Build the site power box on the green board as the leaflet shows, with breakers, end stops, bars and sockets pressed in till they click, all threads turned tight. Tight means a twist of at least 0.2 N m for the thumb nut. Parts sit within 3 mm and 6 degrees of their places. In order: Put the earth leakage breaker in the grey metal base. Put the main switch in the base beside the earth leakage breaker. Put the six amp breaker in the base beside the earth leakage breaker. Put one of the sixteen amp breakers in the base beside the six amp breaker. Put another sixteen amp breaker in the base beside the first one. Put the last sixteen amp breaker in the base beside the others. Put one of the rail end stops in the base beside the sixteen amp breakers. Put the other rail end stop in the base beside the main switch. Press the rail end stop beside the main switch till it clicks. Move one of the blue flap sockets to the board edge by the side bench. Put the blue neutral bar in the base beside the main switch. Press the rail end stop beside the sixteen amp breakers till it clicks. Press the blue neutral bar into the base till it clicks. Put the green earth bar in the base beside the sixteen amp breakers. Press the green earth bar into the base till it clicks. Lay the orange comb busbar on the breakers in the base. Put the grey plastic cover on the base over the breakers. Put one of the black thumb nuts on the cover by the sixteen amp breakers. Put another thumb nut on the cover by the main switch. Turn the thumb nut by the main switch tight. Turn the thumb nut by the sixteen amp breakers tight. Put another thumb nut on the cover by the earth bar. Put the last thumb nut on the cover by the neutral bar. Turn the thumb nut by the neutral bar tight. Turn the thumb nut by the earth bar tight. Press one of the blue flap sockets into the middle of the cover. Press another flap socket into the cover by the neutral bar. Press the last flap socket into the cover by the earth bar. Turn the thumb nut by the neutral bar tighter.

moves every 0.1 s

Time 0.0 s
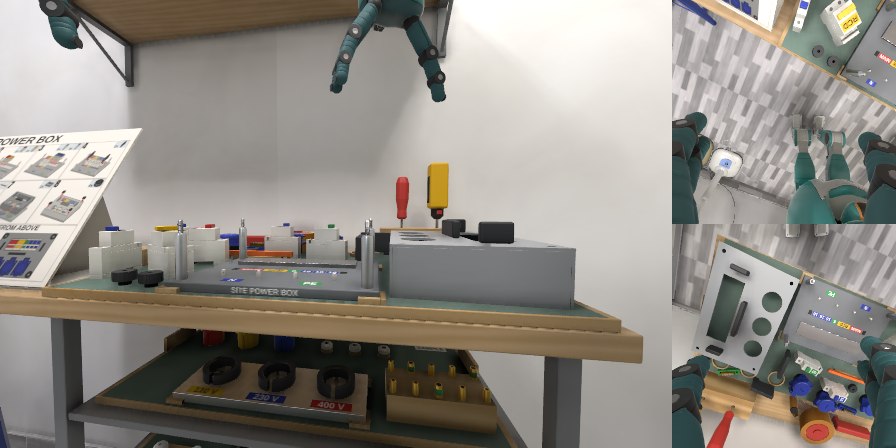C502 R515455342499600500403499475126t500425646i512574647m488574647e576421307 L415458309500600499597500526126t500575645i512426647m488426647e380425249 E485502

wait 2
R500501500 L500501500
Re502496500 Le499496499
Re503493500 Le498492498
R500501500e503491499 L500501500e498490498
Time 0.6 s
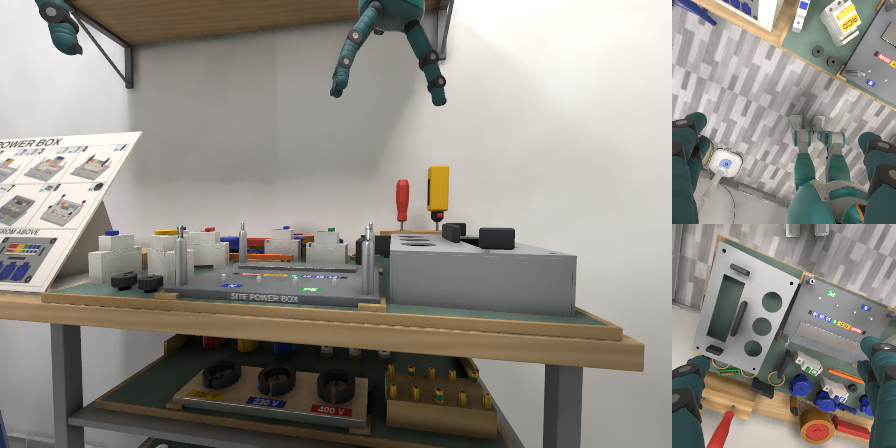C502 R515457342499600500403499475126t500425646i512574647m488574647e577422307 L415461309500600499597500526126t500575645i512426647m488426647e379425248 E485502

Re503490499 Le498490498
Re503488499 Le498488497
R500501500e503486499 L500501501e499485497
Re503485499 Le499484497
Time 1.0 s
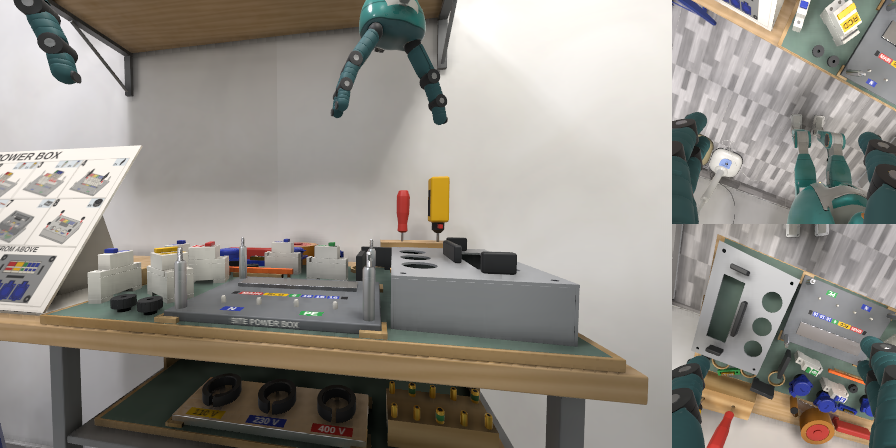C502 R515465341499600500403499475126t500425646i512574647m488574647e579424306 L416468308500600499597500526126t500575645i512426647m488426647e379427246 E485502

R500501500e503483498 Le499482496
R500502501e502483498 Le500481496
R500502500e502483498 Le501481496
Re501482497 Le501481497
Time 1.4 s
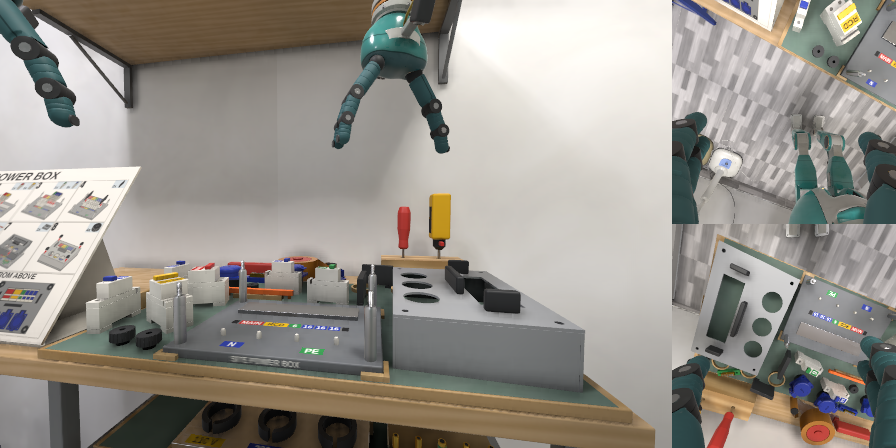C502 R516475340499600500403499475126t500425646i512574647m488574647e580427304 L416478307500600499597500526126t500575645i512426647m488426647e379429243 E485502

Re500481496 L500501500e502480497
Re499481495 Le504479497
Re498482495 Le505479497
R501500500e497482494 L500500500e506480497
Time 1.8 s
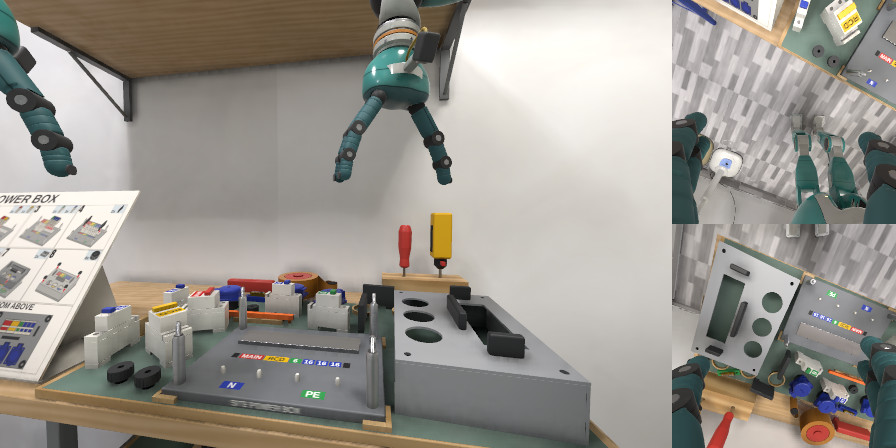C502 R516487338499600500403499475126t500425646i512574647m488574647e580429300 L416490306500600499597501526126t500575645i512426647m488426647e381431241 E485502

Re497483494 Le506482497
Re497487495 L500500500e506485498
R499499500e497489495 L500498500e505487498
R500500499e497493496 Le504492499
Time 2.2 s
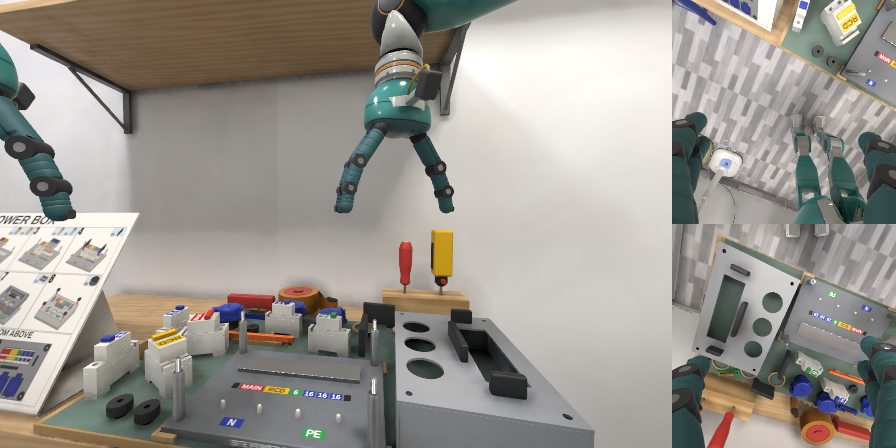C502 R516496338499600500403499475126t500425646i512574647m488574647e578433297 L417499305500600499597500526126t500575645i512426647m488426647e384434239 E485502

Re500495496 L499498500
L500498500
hold
hold
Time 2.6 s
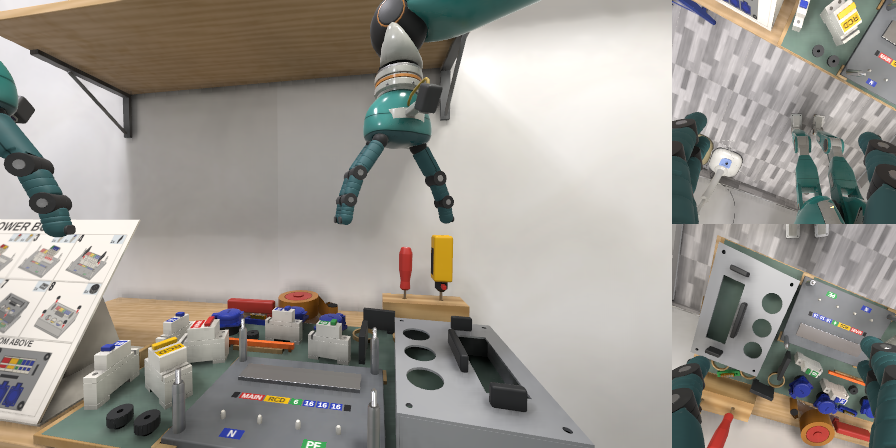C501 R516498337499600500403499475126t500425646i512574647m488574647e578434296 L417502305500600499597500526126t500575645i512426647m488426647e385435238 E485502

hold
hold
hold
E504508
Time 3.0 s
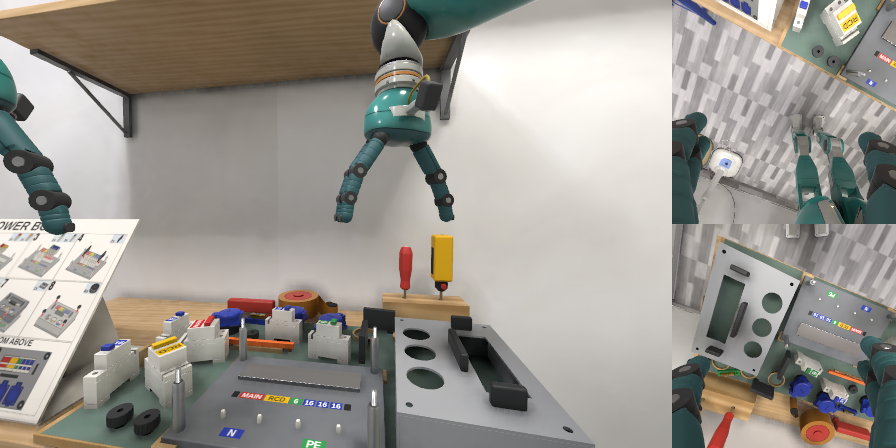C502 R516498337499600500403499475126t500425646i512574647m488574647e578434296 L417501305500600499597500526126t500575645i512426647m488426647e385434238 E485502

E513532
E527565
E539594
E545608
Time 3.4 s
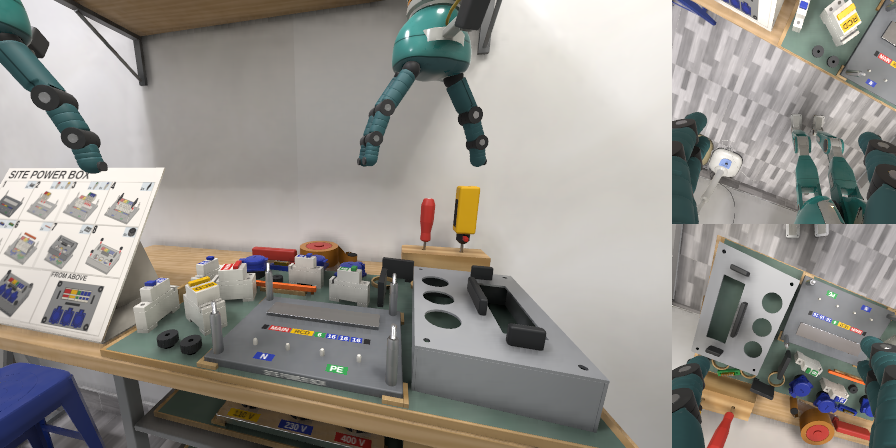C514 R526494334499600500401499485126t500425646i512574647m488574647e584430287 L424497311500600499599500517126t500575645i512426647m488426647e386430248 E491515

E542602
E531576
hold
hold
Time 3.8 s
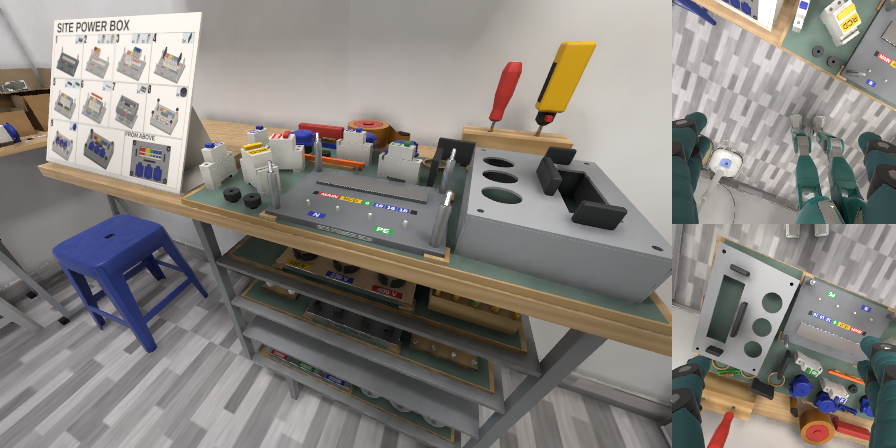C536 R541486329499600500400499500126t500425646i512574647m488574647e591423274 L437490321500600499600500502126t500575645i512426647m488426647e390423265 E499536

hold
hold
hold
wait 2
L503502495
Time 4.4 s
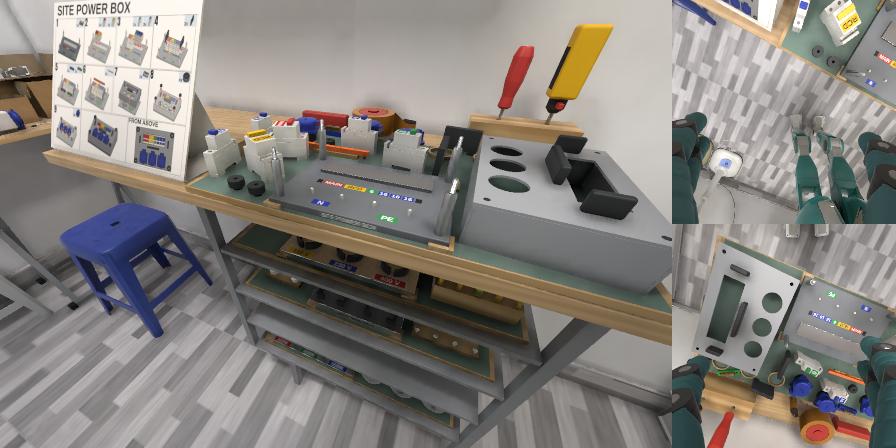C537 R542486329499600500400499500126t500425646i512574647m488574647e591422273 L437489322500600499600500501126t500575645i512426647m488426647e390423265 E500537

L507504488
L512508479
L517511472
L519513467
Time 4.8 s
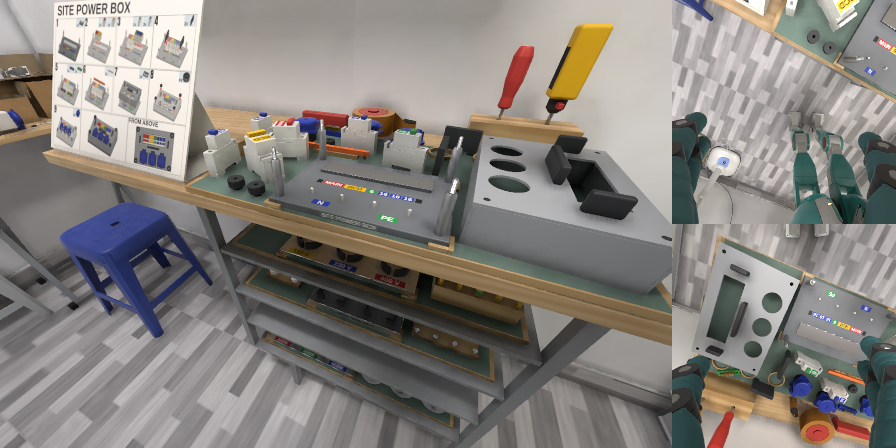C537 R542486329499600500400499500126t500425646i512574647m488574647e592422273 L443493313499600499600501501126t500575645i512426647m488426647e389422264 E500537

L520514466e500494496
L520514466
L518512468
L513509477
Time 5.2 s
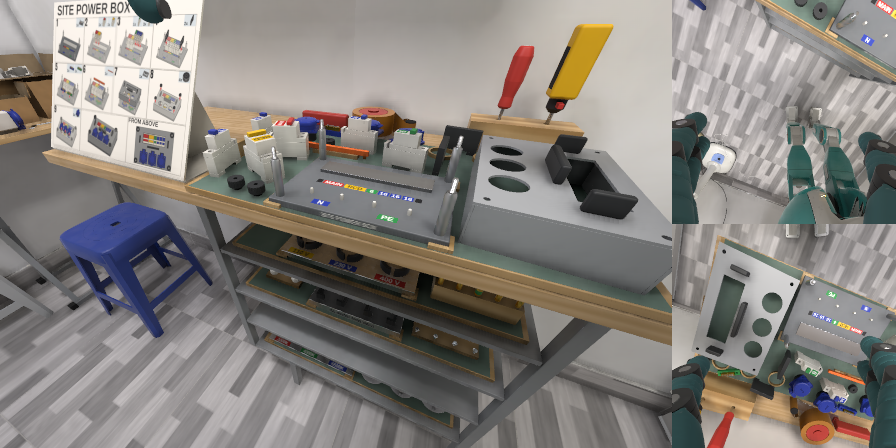C537 R542486329499600500400499500126t500425646i512574647m488574647e591422273 L451499299499600500600501501126t500575645i512426647m488426647e389420263 E500537

L509506486
L504503493
hold
hold
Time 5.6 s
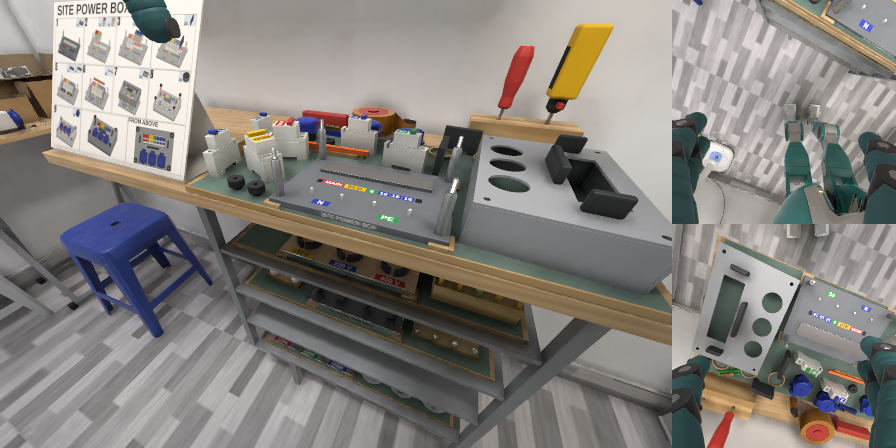C537 R542486329499600500400499500126t500425646i512574647m488574647e592422273 L453500295500600500600500501126t500575645i512426647m488426647e390420263 E500537

hold
B504504494
B512510483
B522516472
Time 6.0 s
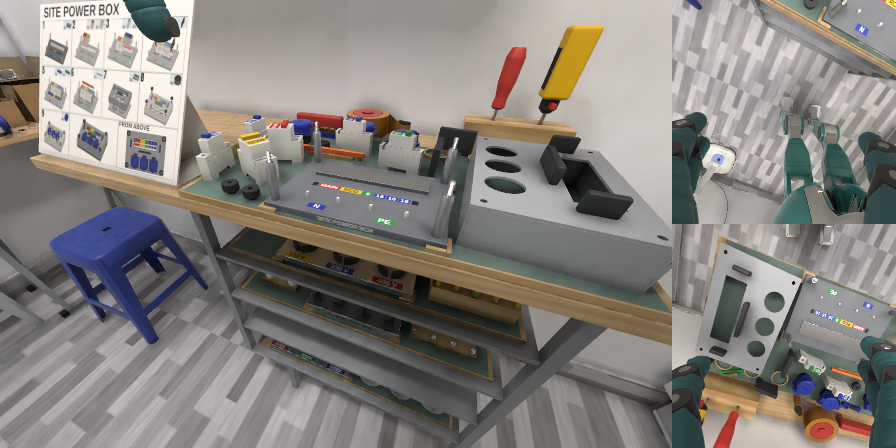C537 R542486329499600501400499500126t500425646i512574647m488574647e591422274 L453500295499600500600501501126t500575645i512426647m488426647e389420261 E500537

B530521462
B536526454
B540529448
B543531444
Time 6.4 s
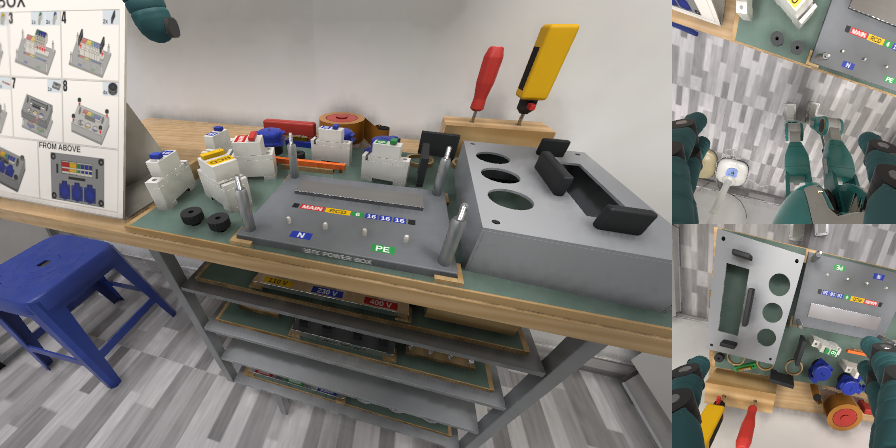C537 R542486329499600500400499500126t500425646i512574647m488574647e592422273 L453500295500600499600500501126t500575645i512426647m488426647e390420259 E500537

B544531443
B542530445
R501501501 L501500501 B539528449
B534524455
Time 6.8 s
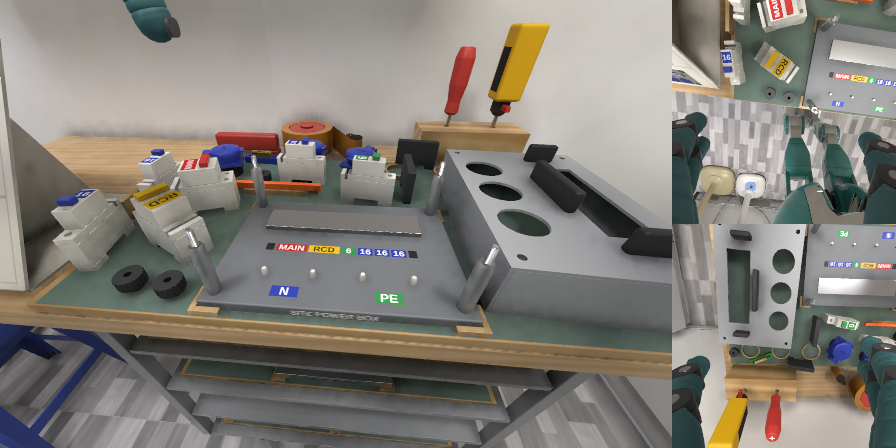C537 R542486329499600500400499500126t500425646i512574647m488574647e592422273 L453500295500600499600500501126t500575645i512426647m488426647e390420259 E500537

B527520463
B519515474
B511508485
hold
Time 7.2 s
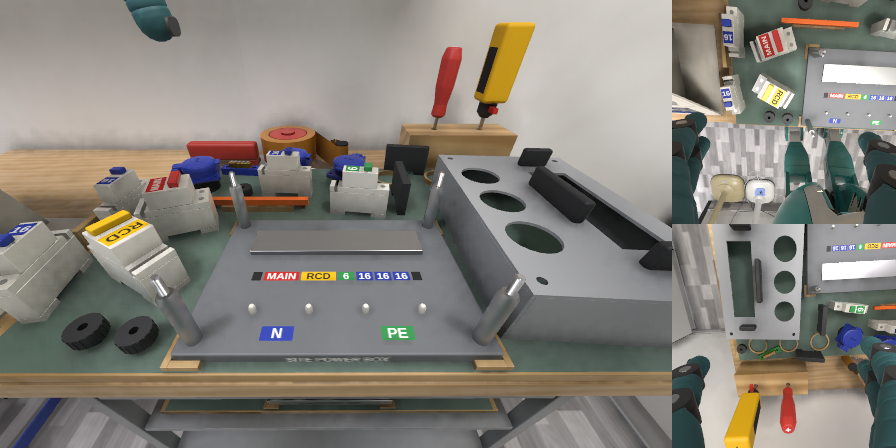C537 R542486329499600500400499500126t500425646i512574647m488574647e592422273 L453501295500600499600500501126t500575645i512426647m488426647e390420262 E500537

hold
hold
hold
hold
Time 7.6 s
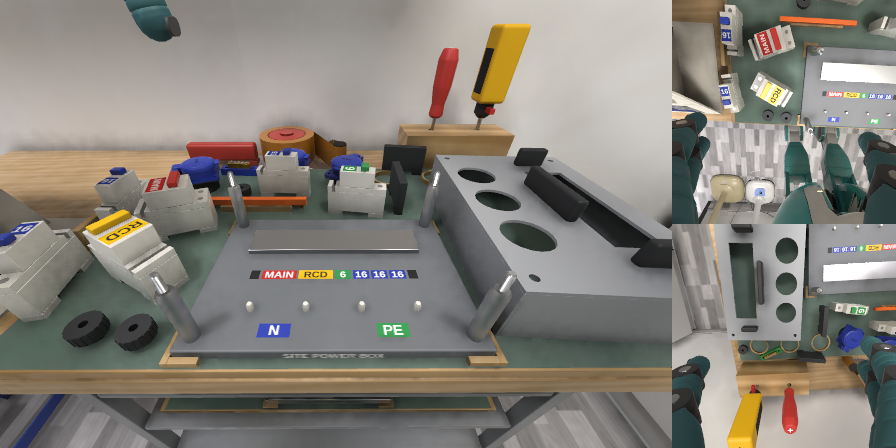C537 R542486329499600500400499500126t500425646i512574647m488574647e592422273 L453500295500600499600500501126t500575645i512426647m488426647e390420263 E500537

hold
hold
hold
hold
hold
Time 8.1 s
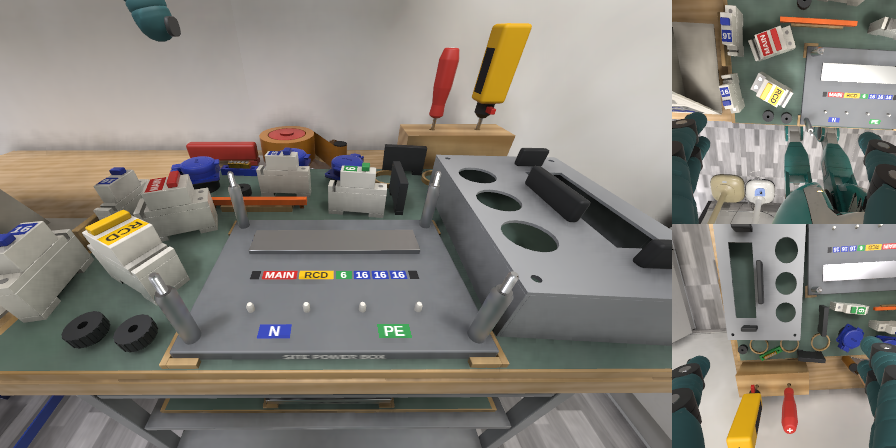C537 R542486329499600500400499500126t500425646i512574647m488574647e592422273 L453500295500600499600500501126t500575645i512426647m488426647e390420263 E500537

L500502500500501500500t500493500i500507500m500507500
L499505500500502500500t500488500i500512500m500512500
L498509501500504500500t500488500i500512500m500512500
L497512501500506500500t500490500i500511500m500511500
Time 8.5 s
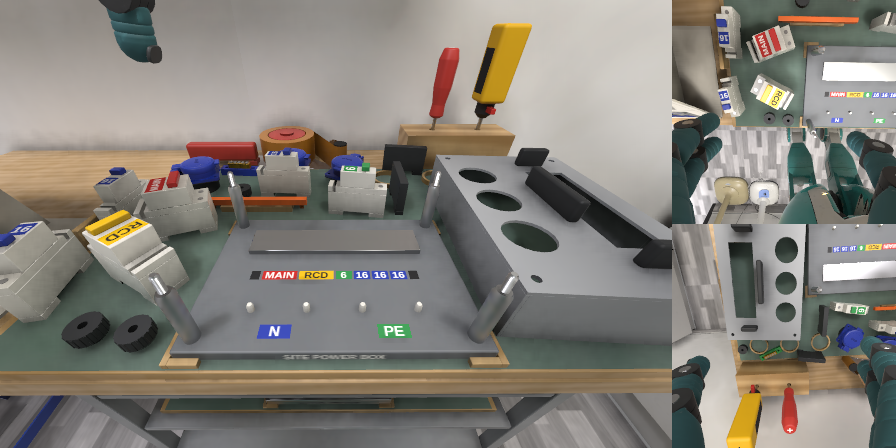C537 R542486329499600500400499500126t500425646i512574647m488574647e592422273 L453503295500600499600500496108t500563646i512438647m488438647e389421264 E500537

L497514501500507500500t500493500i500511500m500511500
L497516501500507500500t500495500i500511500m500511500
L497517501500507500500t500495500i500511500m500511500
L497517501500507500500t500494500i500511500m500511500
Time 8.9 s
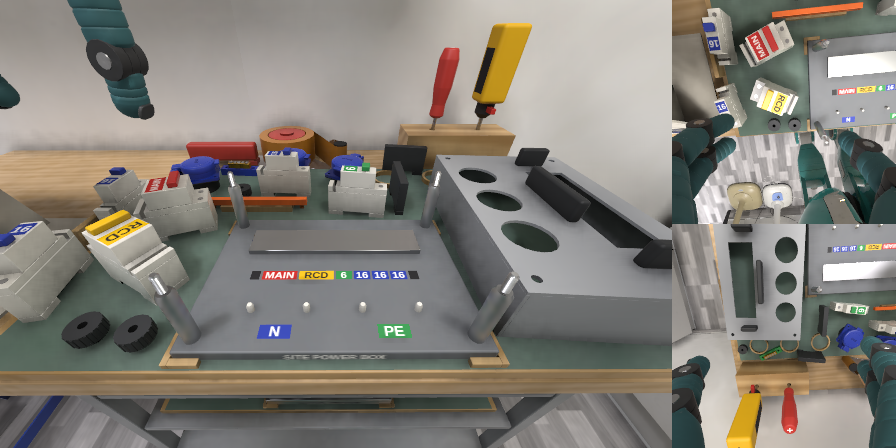C537 R542486329499600500400499500126t500425646i512574647m488574647e592422273 L451510296499600499599500485088t500556646i512451647m488451647e389425266 E500537

L497516501500508500500t500493500i500511500m500511500
L497516501500508500500t500492500i500511500m500511500
L497517501501507500500t500491500i500505500m500505500e500506504
L497517501501507500500t500491500i500505500m500505500e501505504
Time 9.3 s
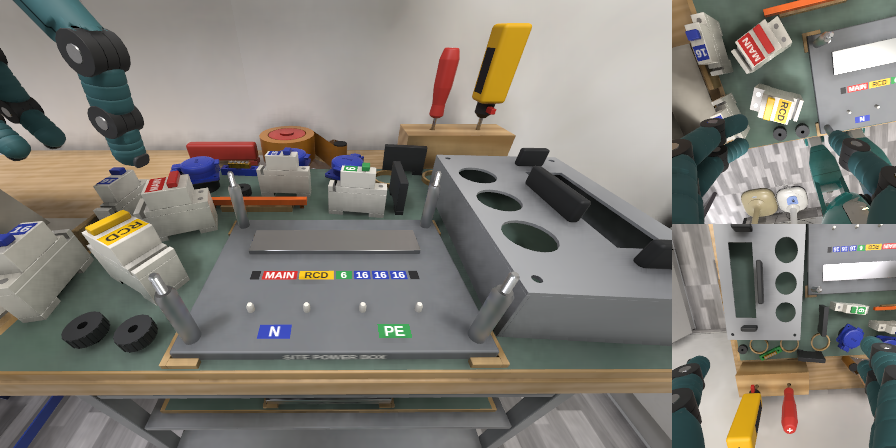C537 R542486329499600500400499500126t500425646i512574647m488574647e592422273 L450518296499600500597500474069t500547646i512461647m488461647e388428268 E500537

L496516501500508500500t500491500e500507504
L496517501500508500500t500492500e499508504
L497517501500507500500t500493499i500509499m500509499
L497516501500507500500t500498500i500501500m500501500
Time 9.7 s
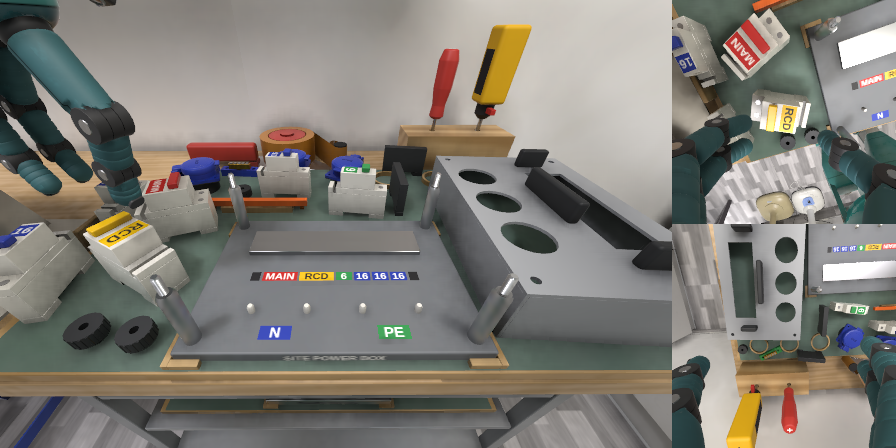C537 R542486329499600500400499500126t500425646i512574647m488574647e591422273 L449526296499600499593500463054t500538646i512467647m488467647e389432270 E500537

L497515501500507500500t500499500
L497513501500506500500
L498510501500505499500i500498500m500498500
L499506501
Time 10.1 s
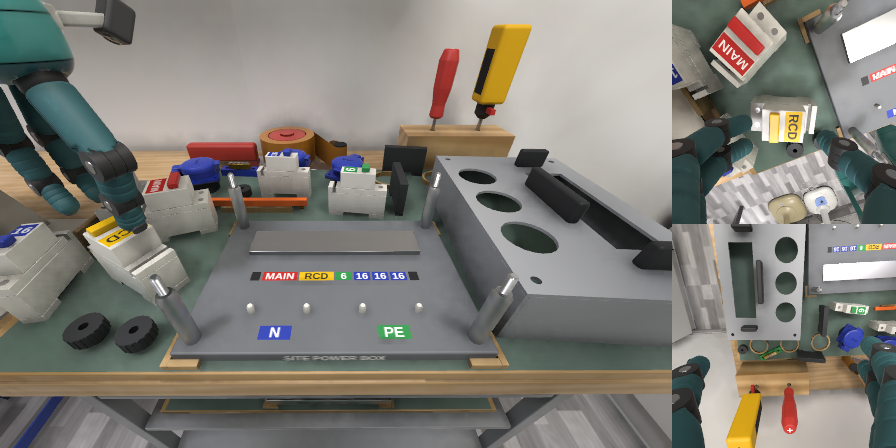C537 R542486329499600500400499500126t500425646i512574647m488574647e591422273 L447531297500600499589500455056t500537646i512464647m488464647e388435271 E500537

L499503500500501500500
L500501500
hold
hold
L500503500
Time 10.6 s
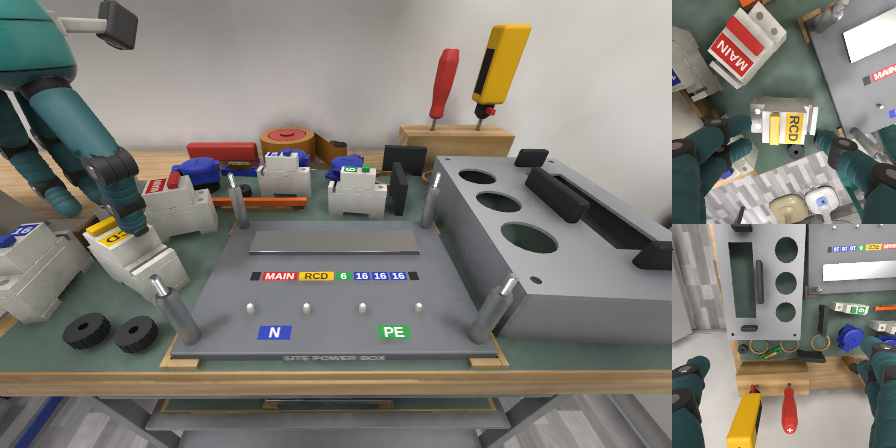C537 R542486329499600500400499500126t500425646i512574647m488574647e591422273 L447531297500600499589500454056t500537646i512464647m488464647e388435272 E500537

L500507500
L500512500
L500515500t500496500i500504500m500504500
L500513500t500495499
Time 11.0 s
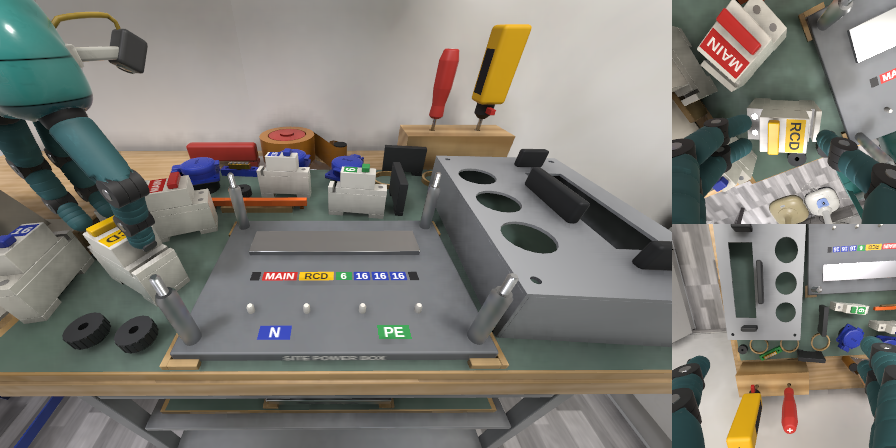C537 R542486329499600500400499500126t500425646i512574647m488574647e591422273 L447535297500600499589500454056t500537646i512464647m488464647e389438273 E500537

L500508500t500497500
L500504500t500494499i500504499m500504499
Lt500499500i500501500m500501500
hold
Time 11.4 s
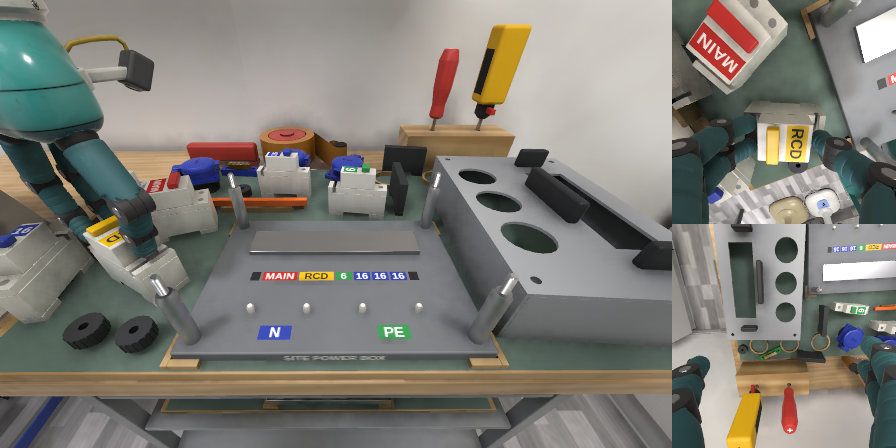C537 R542486329499600500400499500126t500425646i512574647m488574647e591422273 L447538297500600499589500454046t500532645i512468647m488468647e389439274 E500537

Lt500497500i500504500m500504500
Lt500495500i500505500m500505500
Li500505500m500505500
L500500500t500499500i500501500m500501500
Lt500494499i500505499m500505499
Lt500487496i500510497m500510497
Lt500482494i500514496m500514496
L500501500
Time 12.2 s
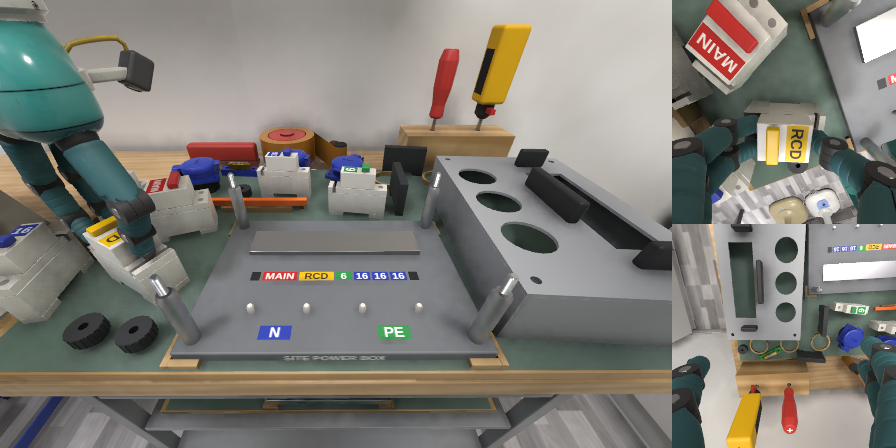C537 R542486329499600500400499500126t500425646i512574647m488574647e591422273 L447539297500600499589500454039t500528645i512472646m488472646e389439274 E500537

Lt500482495i500514497m500514497e503497501
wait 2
Lt500483495
hold
L500500500t500479493i500517495m500517495
